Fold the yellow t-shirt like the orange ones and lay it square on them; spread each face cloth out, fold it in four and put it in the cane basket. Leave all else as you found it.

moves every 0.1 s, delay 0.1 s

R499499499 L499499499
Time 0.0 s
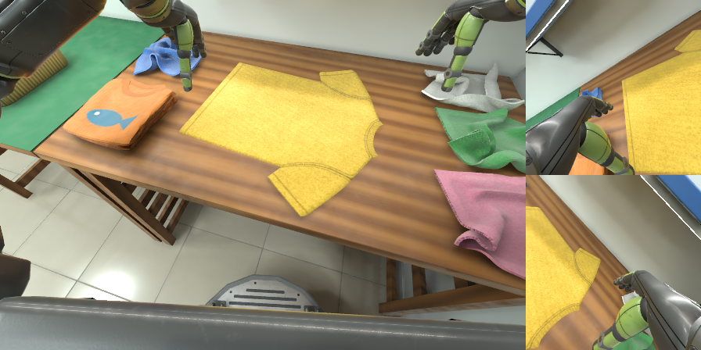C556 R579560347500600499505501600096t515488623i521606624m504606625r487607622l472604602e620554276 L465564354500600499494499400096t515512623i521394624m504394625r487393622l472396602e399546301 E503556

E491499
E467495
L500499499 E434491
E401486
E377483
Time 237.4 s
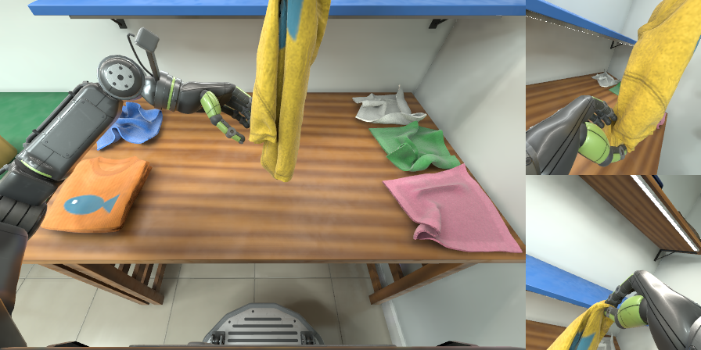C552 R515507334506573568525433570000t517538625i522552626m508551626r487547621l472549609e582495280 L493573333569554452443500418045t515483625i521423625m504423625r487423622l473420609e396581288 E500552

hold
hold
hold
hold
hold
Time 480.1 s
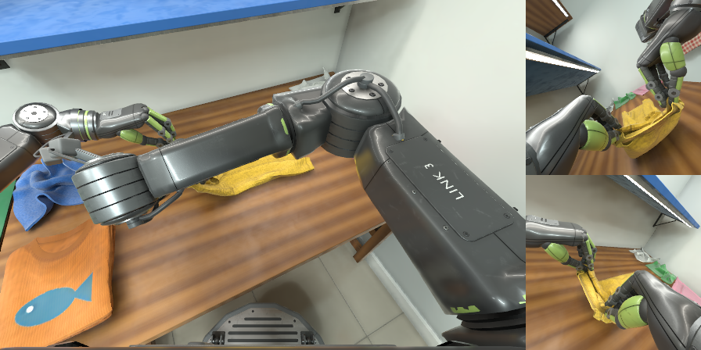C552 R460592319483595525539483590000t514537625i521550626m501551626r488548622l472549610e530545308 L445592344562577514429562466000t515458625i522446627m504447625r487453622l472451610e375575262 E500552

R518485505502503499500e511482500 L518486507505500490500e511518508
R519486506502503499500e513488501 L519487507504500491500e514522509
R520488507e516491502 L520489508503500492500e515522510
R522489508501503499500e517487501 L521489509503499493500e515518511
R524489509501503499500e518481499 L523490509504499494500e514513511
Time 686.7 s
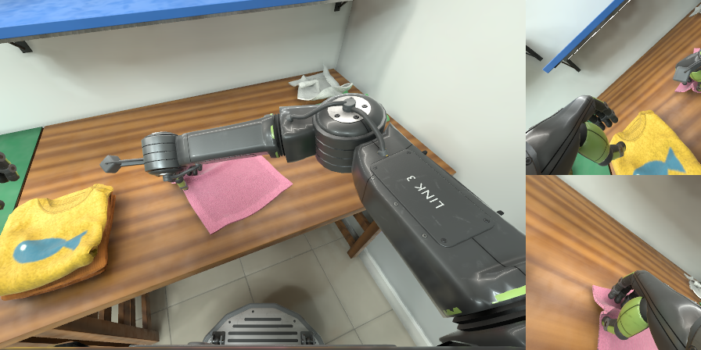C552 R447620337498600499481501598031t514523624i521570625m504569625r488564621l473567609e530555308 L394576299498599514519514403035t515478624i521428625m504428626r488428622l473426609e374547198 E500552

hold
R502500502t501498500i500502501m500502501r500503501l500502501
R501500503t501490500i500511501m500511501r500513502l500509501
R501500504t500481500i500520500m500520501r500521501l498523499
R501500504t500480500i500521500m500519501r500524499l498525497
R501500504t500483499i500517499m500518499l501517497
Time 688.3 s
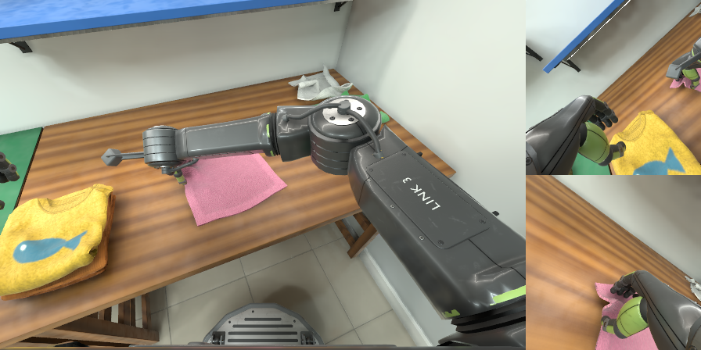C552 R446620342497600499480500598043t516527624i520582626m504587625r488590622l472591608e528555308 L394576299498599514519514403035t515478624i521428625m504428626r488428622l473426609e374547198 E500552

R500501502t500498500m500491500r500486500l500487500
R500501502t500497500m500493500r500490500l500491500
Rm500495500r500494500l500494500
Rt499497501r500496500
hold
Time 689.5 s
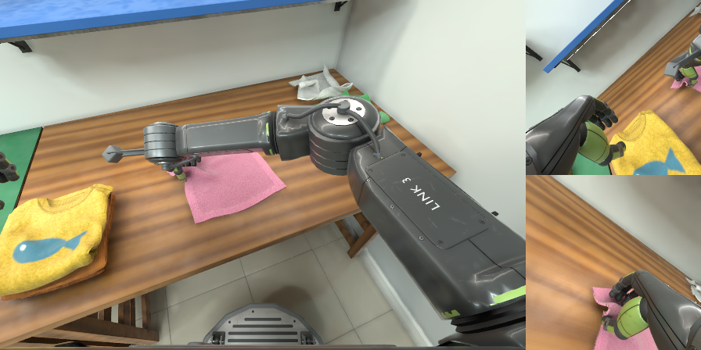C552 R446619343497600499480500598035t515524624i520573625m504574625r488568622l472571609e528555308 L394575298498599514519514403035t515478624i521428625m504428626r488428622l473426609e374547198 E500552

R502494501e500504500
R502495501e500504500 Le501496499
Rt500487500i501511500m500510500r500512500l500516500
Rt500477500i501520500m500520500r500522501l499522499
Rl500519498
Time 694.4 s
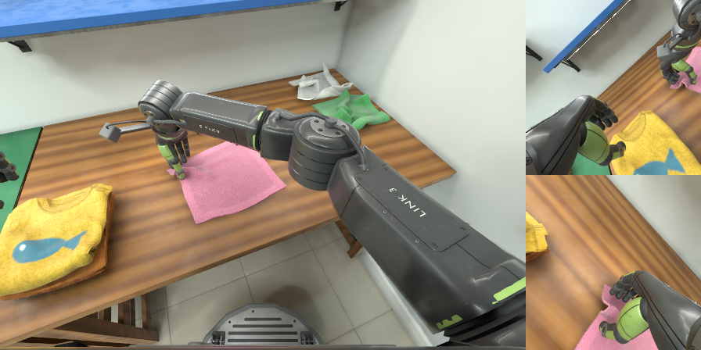C552 R444616342512596475447528580050t515514624i521579625m504580626r488580622l473582609e522560305 L394575299498599514519514403035t515478624i521428625m504428626r488428622l473426609e375547198 E500552

hold
R502499499
R503499500 B500500502
R505499502500501500500 B500500504
R507498503500502501500 B500500507
R509498503500502501500 B499501509
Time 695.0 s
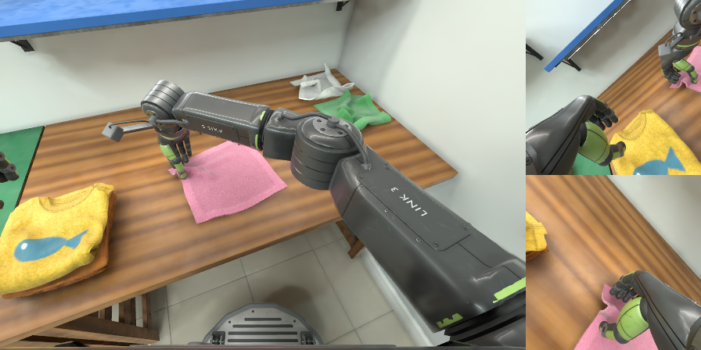C552 R445616343512596475448528581050t515514624i521579625m504580626r488580622l473582609e523561305 L394575298498599514519514403035t515478624i521428625m504428626r488428622l473426609e374547198 E500552

R511499504500502500500 B499501510
R512499505500502499500 B499501512
R514499506500503500500 B499501514
R516499506500504500500 B499501516
R518499506500504500500 B499501517
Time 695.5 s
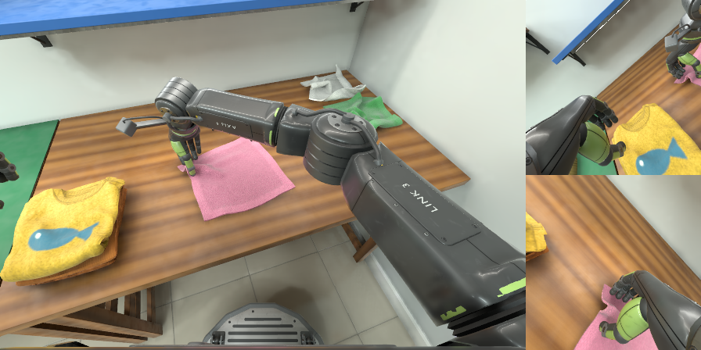C552 R451616346510596474452528583050t515514624i521579625m504580626r488580622l473582609e529561307 L394575298498599514519514403035t515478624i521428625m504428626r488428622l473426609e374547198 E500552

R519499507500503500500 B499501519
R520499507500504500500 B499501520
R521499507500504500500 B499501521
R522499507500504500500 B498501522
R524499507500505500500 B498502523
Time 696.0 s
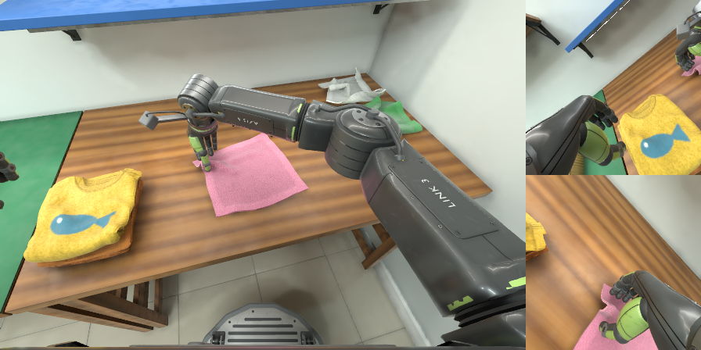C552 R461616350509596474458527587050t515514624i521579625m504580626r488580622l473582609e538561309 L394575298498599514519514403035t515478624i521428625m504428626r488428622l473426609e374546199 E500552

R524499506500505500500 B499502524
R524499507500505500500 B499502524
R524499507500505500500 B498501524
R525499506500505500500 B498501523
R524498504500505500500 B499501523
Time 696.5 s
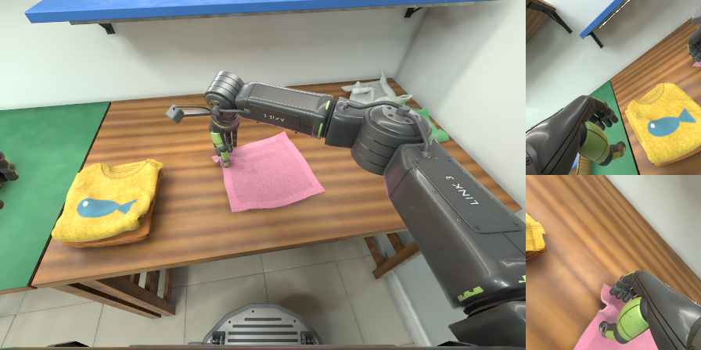C552 R475616354506596473468527591050t515514624i521579625m504580626r488580622l473582609e551560312 L394575298498599514519514403035t515478624i521428625m504428626r488428622l473426609e374547197 E500552

R524498504500504500500 B499502523
R523499505500504500500 B498502523
R522500504500504500500 B498501522
R521499503500504500500 B499501521
R521499502500504500500 B499501519
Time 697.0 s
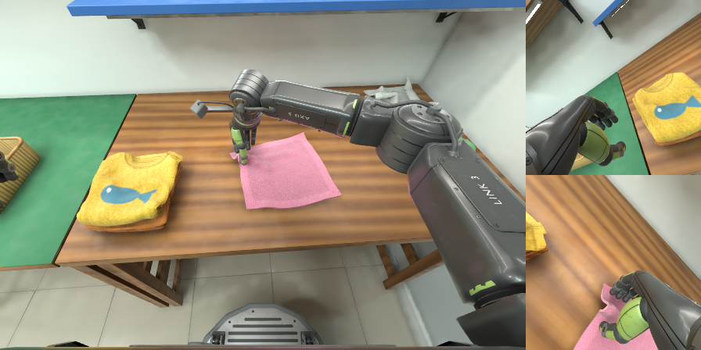C552 R487616356504596473475527593050t515514624i521579625m504580626r488580622l473582609e561560312 L394575299498599514519514403035t515478624i521428625m504428626r488428622l473426609e374547198 E500552

R519499502500504500500 B499501518
R517499502500503500500 B499501517
R516499501500503500500 B499501515
R514499501500503500500 B499501513
R512499501500502500500 B499501511
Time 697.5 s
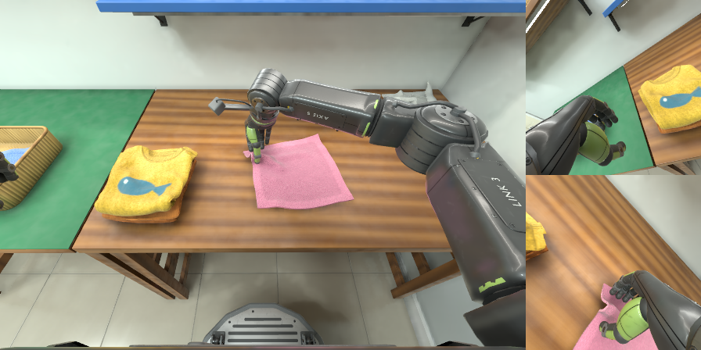C552 R495616357502596473481527594050t515514624i521579625m504580626r488580622l473582609e567560311 L394575298498599514519514403035t515478624i521428625m504428626r488428622l473426609e374547198 E500552

R510499501500502500500 B500501509
R508499500 B500500507
R506499500 B500500505
B499500503
R502499499500501501500
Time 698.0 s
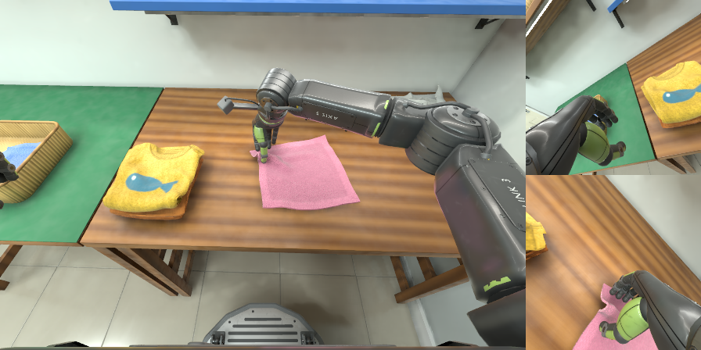C552 R499616357502596473483527595050t515514624i521579625m504580626r488580622l473582609e571560310 L394575298498599514519514403035t515478624i521428625m504428626r488428622l473426609e374547197 E500552

hold
R501499500500500500500
hold
hold
hold
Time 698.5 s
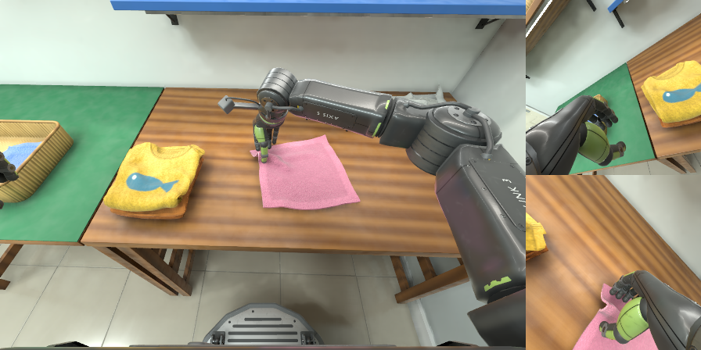C552 R499615357501596473483527595050t515514624i521579625m504580626r488580622l473582609e571560310 L394575298498599514519514403035t515478624i521428625m504428626r488428622l473426609e374547197 E500552

hold
R501500499
hold
R501501499
hold
R501501499
R501501500
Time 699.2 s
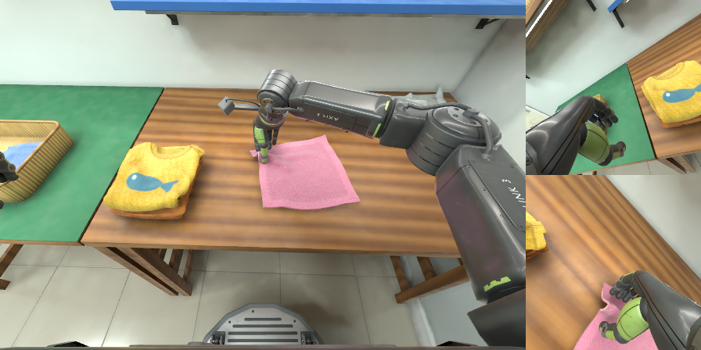C552 R499616357501596473483527595050t515514624i521579625m504580626r488580622l473582609e571560310 L394575298498599514519514403035t515478624i521428625m504428626r488428622l473426609e374547197 E500552

R501501503500501500500
R501500506500502500500
R501501510500503500500
R501501513500503500500
R500501513500503500500
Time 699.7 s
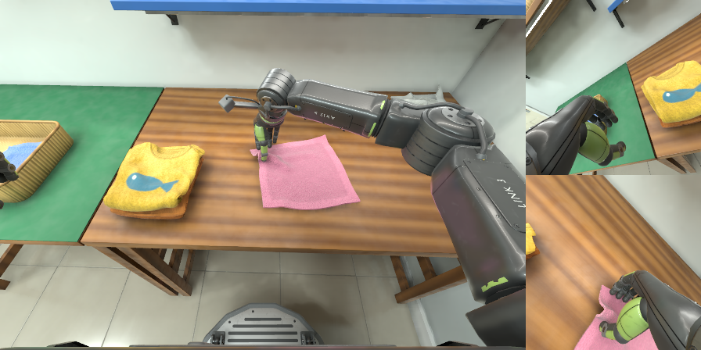C552 R499617361500596472487527595050t515514624i521579625m504580626r488580622l473582609e569561310 L394575299498599514519514403035t515478624i521428625m504428626r488428622l473426609e374547197 E500552

R500501513500504500500
R501501513500504500500
R501501513500503500500m500501500
R501502512500503500500
R501502510500503500500
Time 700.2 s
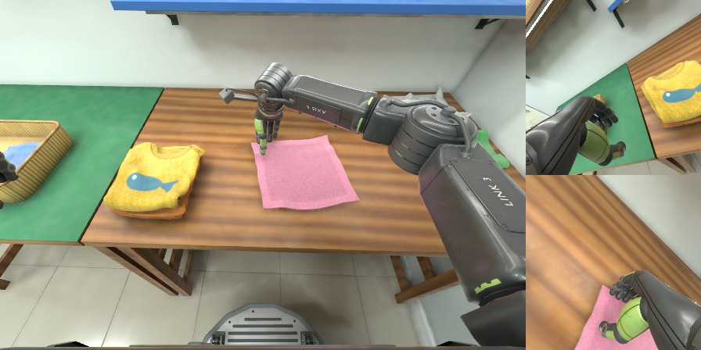C552 R499618368499596472493528596049t515514624i521578625m504578625r488580622l473582609e564561311 L394575299498599514519514403035t515478624i521428625m504428626r488428622l473426609e374547197 E500552

R501502507i500502500
R501502505500501500500m500503500
hold
Ri500503501m500504501
Ri500504501r500501499
Rm500504501
R502501500t500505500i500496500m500497501r500495500l500492500 L503499502t500499500m500501499r500502500l500503500
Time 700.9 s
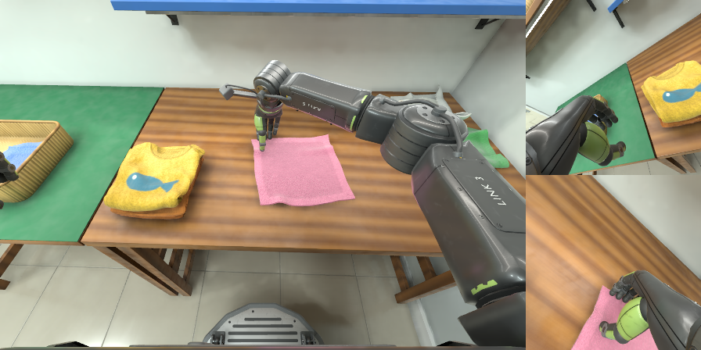C552 R499618371498596473495527596049t515514624i521578625m504578625r488579622l473582609e561561312 L394575299498599514519514403035t515478624i521428625m504428626r488428622l473426609e374547198 E500552

R502499500500500500500i500495500m500496501r500490500l500490500 L507499507500502500500t501489498i500505499m500504499
R502497499t500505500i500495500m500496500r500495500l500495500 L513499514499503500500t500498500i500501500m500501500
R502493498501501500500t500504500i500494500m500495500r500495500l500497500 L520500521499504499500t501487497i500507499m500504499
R503490498502501501500t500504500m500495500 L526500524499506499500t499502501i500499501m499500500
R504489498502500501500l500498500 L528500525498506499500t500491498i500504499m500503499
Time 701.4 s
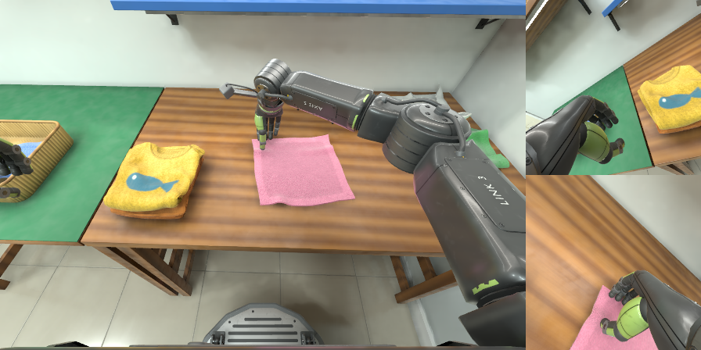C552 R499617371498596473496527596038t515520624i521572626m504574625r488572621l472574609e562560311 L399575304499599513516513402026t516472623i521431625m504431625r488430622l473428609e371546206 E500552

R504490497502500500500t499500500m500499500r500497500l500497500 L527501524498505499500t499507502i500498501m500499501
R505490497502500500500t500509499i500494499m500497499r500494500l500494500 L527502523499505499500
R505491497t500501500i500499500m500499500r500501500l500501500 L528502522499505499500
R506491496502500500500t501509498i500496499m500497499r500502500l500502500 L529502520499505499500
R507491496502500500500t500498500i500503500m500501500 L529502518499505499500
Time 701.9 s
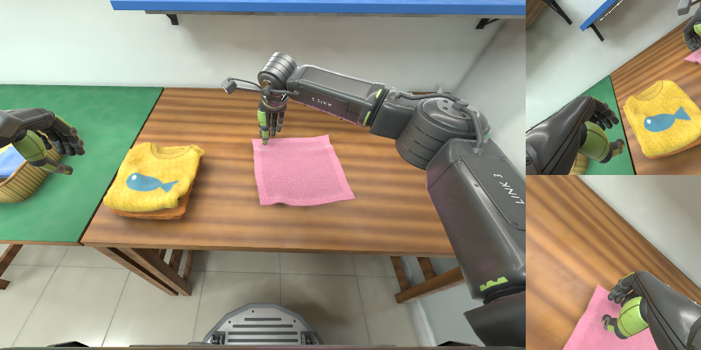C552 R501612370497597477496523597026t515526624i521566625m504569625r488567621l472569609e566558311 L413577317502600510506509401028t515474624i521431626m504431625r488430622l473428609e366549231 E500552

R508492495502500500500t500498501 L528502516500504499500t500501500
R508492495502500501500 L528503514500503499500
R508493495502500501500 L529503511499502500500
R508493495502500500500 L530503509499502500500
R509494495502500500500 L530504507499501499500e510503532
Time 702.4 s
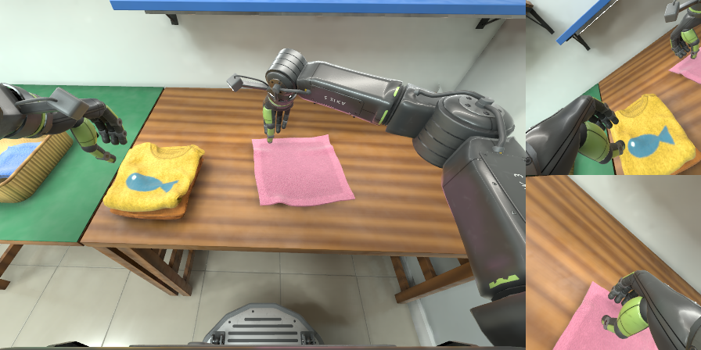C552 R505608368497598481496519598030t515524625i521569625m504570625r488570622l472572609e572556310 L429579326504600507499507400030t515476624i521431626m504431626r488430622l473428609e368553252 E500552

R511495493503500500500 L530504504499501499500
R514495491503500500500 L531504503500501499500
R518494489503500501500 L532506503500501499500
R521494486503499501500 L533507503
R523495484503499501500 L533507502500500499500
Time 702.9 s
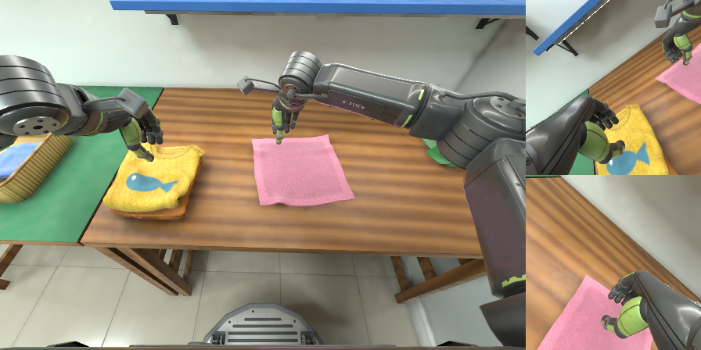C552 R512605364496599487496513599030t515524625i521569625m504570625r488570622l472572609e584555306 L447583329507600506497506400030t515476624i521431626m504431626r488430622l473428609e377557272 E500552

R526496482504499501500 L534509502
R528496481504499501500 L534510502499501499500
R529496480503499501500 L534510502499501499500e522505527
R528496479503499502500 L533510501500500499500e523505525
R528496478503499502500 L533511501500500499500e524507524
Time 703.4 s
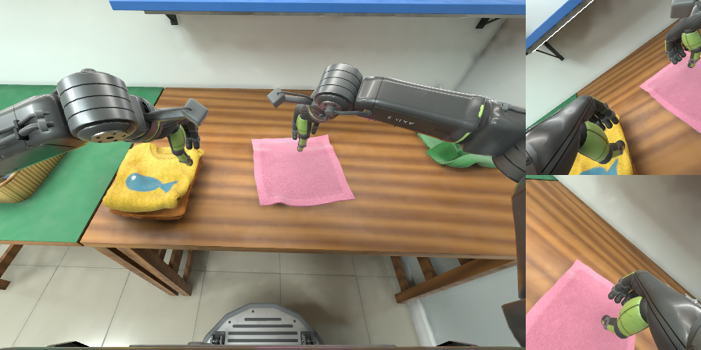C552 R525604355495600493494507600030t515524625i521569625m504570625r488570622l472572609e598555299 L463588331508600504496505400030t515476624i521431626m504431626r488430622l473428609e386560285 E500552

R528497478503499501500 L533513501
R527498478502498501500 L532513500500500499500
R525497479502498501500 L531514500
R522498480501498501500 L529514500499501499500
R519499481501498501500 L528515499
